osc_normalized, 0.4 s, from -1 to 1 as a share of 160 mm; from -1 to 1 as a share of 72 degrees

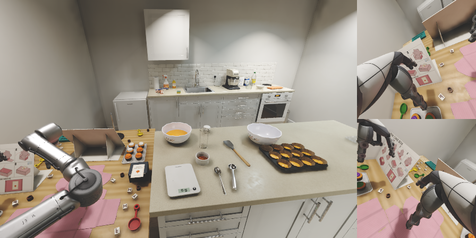R 641 -323 255, -8 24 -97, 96 29 0, 104, tips 9 -10 133, 26 112 135, 6 113 135, -11 44 72. L 677 -103 264, 0 0 -100, -100 0 0, 104, tips 9 10 133, 26 -112 135, 6 -113 135, -11 -43 71. Base. Camera -218 -741 779, 84 -34 -41, -38 -92 -1

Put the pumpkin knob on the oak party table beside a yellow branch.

[0.000, 0.000, 0.000, 0.000, 0.000, 0.000, -1.00, 0.000, 0.000, 0.000, 0.000, 0.000, 0.000, 0.000, 0.000, 0.000, 0.000, 0.000, 0.000, 0.000, 0.000, 0.000, 0.000, 0.000, 0.000, -1.00, 0.000, 0.000, 0.000, 0.000, 0.000, 0.000, 0.000, 0.000, 0.000, 0.000, 0.000, 0.000, -0.223, -0.374, 0.152]
